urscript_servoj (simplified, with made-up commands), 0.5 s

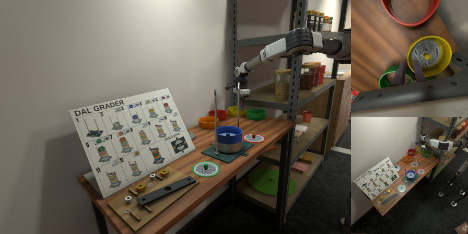R joints -73 103 110 102 -99 -68 94, 696 218 58, 0 1 -100, 87 -49 0, 22. Torso joints 623. Base. Camera 74 1286 407, 73 -62 -30, -67 -74 -9
servoj([-1.2671, 1.7978, 1.9269, 1.7794, -1.7232, -1.1829, 1.6413])
rq_move(205)
set_torso([0.623])
set_base([0.000, 0.000, 0.0000])

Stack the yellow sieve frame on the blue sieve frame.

servoj([-1.2599, 1.7458, 1.9660, 1.7642, -1.6687, -1.1565, 1.6336])
set_base([0.000, 0.000, -0.0001])
